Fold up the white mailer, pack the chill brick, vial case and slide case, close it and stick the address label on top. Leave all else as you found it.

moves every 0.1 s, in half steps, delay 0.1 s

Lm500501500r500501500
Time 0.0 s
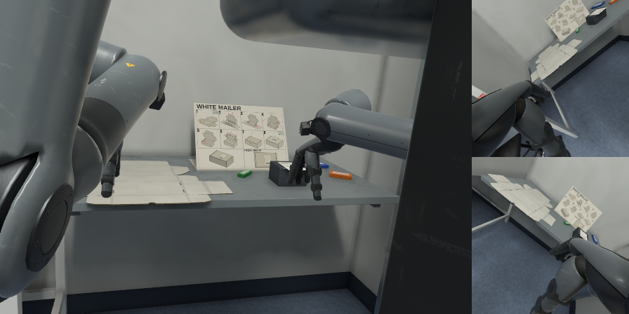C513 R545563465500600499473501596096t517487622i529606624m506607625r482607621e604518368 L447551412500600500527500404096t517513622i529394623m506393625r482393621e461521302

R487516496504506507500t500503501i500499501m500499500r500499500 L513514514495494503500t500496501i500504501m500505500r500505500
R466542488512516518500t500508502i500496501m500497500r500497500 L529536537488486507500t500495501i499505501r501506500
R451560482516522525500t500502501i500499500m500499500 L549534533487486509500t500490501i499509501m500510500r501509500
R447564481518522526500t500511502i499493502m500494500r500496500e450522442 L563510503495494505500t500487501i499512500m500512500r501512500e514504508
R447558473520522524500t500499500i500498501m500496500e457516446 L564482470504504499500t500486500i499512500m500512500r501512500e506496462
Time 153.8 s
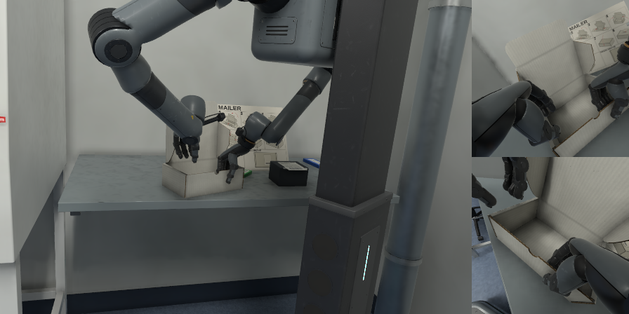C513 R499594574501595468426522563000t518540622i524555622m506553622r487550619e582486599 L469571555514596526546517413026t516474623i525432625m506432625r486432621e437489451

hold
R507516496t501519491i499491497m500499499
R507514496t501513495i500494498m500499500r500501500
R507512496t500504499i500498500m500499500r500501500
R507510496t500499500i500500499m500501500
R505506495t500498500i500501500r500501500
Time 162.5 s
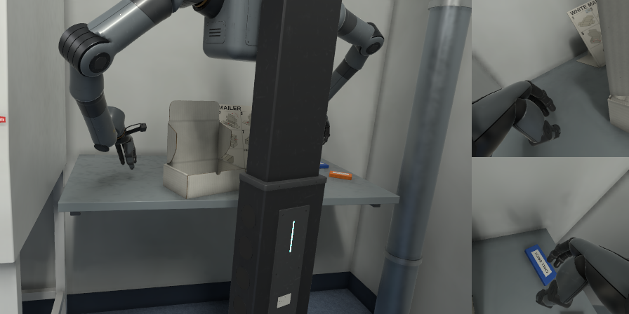C513 R599572691482598496570515570062t517508624i527586625m506586625r484586621e613466607 L416586575519596522524517404026t517474623i525432625m506432625r486432621e417496468

R522528527513532491500t500497500i500502500m500503500r500503500e480554505
R517536530513534491500t500493500i501507500m500507500r499507500e469566506
R517538536515534492500t500497500i500502500m500503500r500503500e457568513
R516546546514534494500t500494500i500505500m500505500r500505500
R515544550512532495500
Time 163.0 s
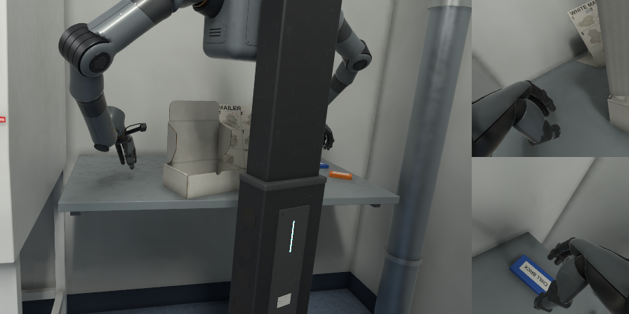C513 R605582701491599512589503545075t516501624i528592625m506592625r483593621e603483610 L416586575519596522524517404026t517474623i525432625m506432625r486432621e417496468

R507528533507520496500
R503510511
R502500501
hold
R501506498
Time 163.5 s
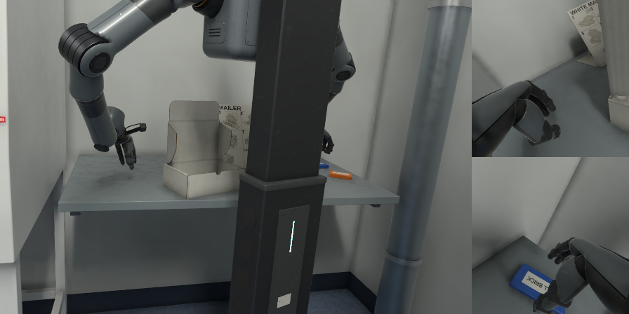C513 R606586705494598516593500537080t516498624i528594625m506595625r483595621e596489612 L416586575519596522524517404026t517474623i525432625m506432625r486432621e417496468

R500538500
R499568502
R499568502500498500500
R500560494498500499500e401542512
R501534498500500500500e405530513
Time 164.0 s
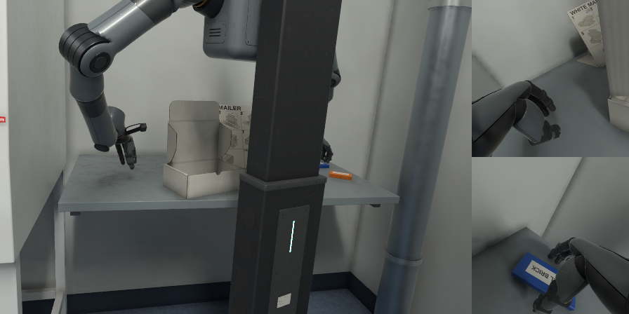C513 R607600704493599515593501538081t516498624i528595625m506595625r483595621e578499614 L416586575519596521524517404026t517474623i525432625m506432625r486432621e417496468

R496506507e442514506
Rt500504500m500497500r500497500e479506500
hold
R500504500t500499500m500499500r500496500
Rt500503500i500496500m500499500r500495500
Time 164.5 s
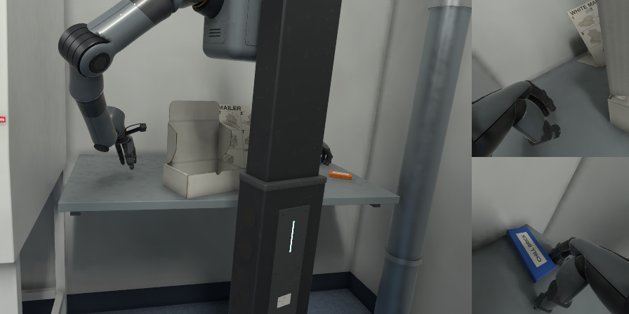C513 R607600705494599516593499538076t517501624i528595625m506593624r483593621e571501615 L416586575519596522524517404026t517474623i525432625m506432625r486432621e417496468

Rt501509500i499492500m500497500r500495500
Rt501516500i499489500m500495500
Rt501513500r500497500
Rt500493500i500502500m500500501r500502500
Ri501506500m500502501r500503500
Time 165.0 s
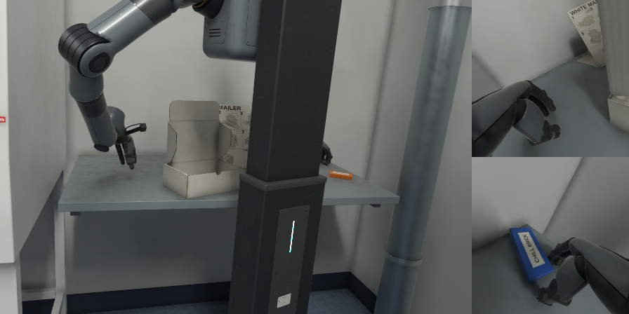C513 R607600705494599516593500538059t517513624i527586625m506590624r484589621e571501615 L416586575519596522524517404026t517474623i525432625m506432625r486432621e417496468

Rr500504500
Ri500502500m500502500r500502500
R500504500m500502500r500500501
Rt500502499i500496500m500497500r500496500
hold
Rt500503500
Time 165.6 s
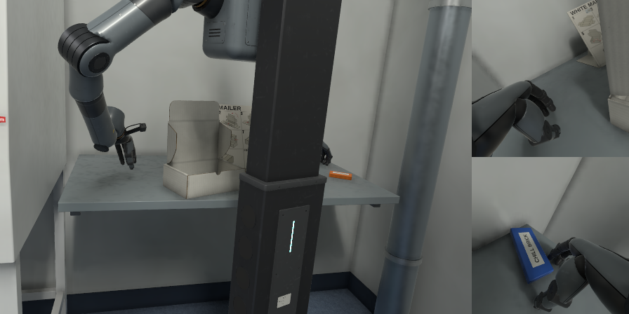C513 R607600705494599516593500538072t517502624i528591625m506591624r483592621e571501615 L416586575519596522524517404026t517474623i525432625m506432625r486432621e417496468

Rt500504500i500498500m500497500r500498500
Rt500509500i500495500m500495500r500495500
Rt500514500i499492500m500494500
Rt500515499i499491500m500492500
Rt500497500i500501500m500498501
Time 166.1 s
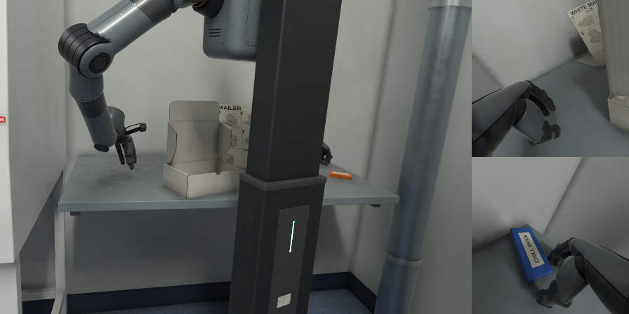C513 R607600705494599516593500538053t517515624i527583625m506586624r484586621e571501615 L416586575519596522524517404026t517474623i525432625m506432625r486432621e417496468

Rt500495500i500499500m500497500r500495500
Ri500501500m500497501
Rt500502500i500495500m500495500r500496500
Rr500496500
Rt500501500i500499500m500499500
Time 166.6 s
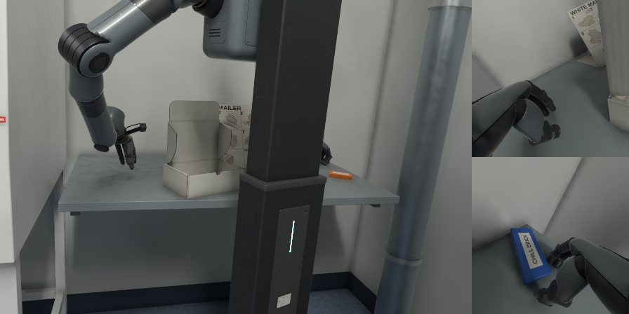C513 R607600705494599516593500538050t517514624i527580625m506581624r484581621e571501615 L416586575519596522524517404026t517474623i525432625m506432625r486432621e417496468

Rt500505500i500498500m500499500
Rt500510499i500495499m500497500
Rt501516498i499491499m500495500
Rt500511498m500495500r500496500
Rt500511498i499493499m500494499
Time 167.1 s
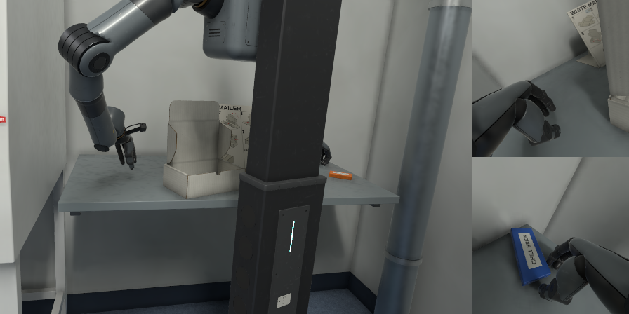C513 R607600705494599516592500538032t518526622i526572624m506578624r485578621e571501615 L416586575519596522524517404026t517474623i525432625m506432625r486432621e417496468

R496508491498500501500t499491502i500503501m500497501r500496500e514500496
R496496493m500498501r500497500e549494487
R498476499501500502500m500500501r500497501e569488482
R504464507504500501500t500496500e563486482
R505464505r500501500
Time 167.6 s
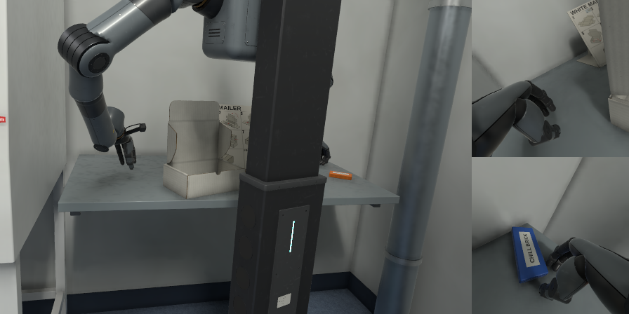C513 R606597705494599516592500538037t517520624i526574625m506574625r485573621e582499612 L416586575519596522524517404026t517474623i525432625m506432625r486432621e417496468

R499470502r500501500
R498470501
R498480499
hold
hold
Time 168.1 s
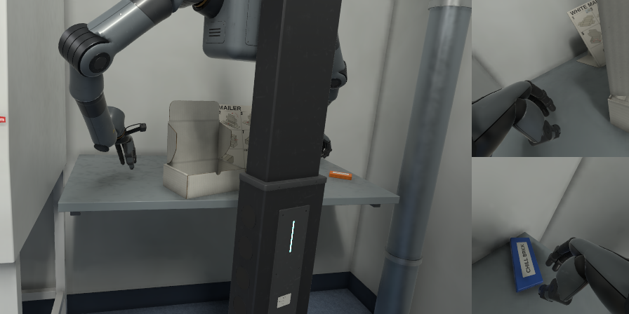C513 R606591705494598516593500538038t517520623i526574625m506574625r485574621e590496610 L416586575519596522524517404026t517474623i525432625m506432625r486432621e417496468

R498500501498486499500t500499500m500501500r500501500
R493500502499472498500t500498500i500502500m500503500r500502500
R494502500499468498500t500495500i500505500m500505500r500505500
R494502500497466497500t500498500i500502500m500502500r500502500
R495500503497466497500t500494500i501506500m500505500r499506500
